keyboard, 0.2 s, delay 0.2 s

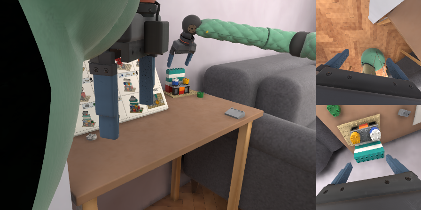R 108 220 1246, -22 91 35, -86 0 -52, 100. L -33 118 309, 0 100 0, 30 0 95, 110. Base. Camera 1113, 1 34 94, 100 -3 0

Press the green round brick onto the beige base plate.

R> d43 f28 s23 k8 q1 l5 x54
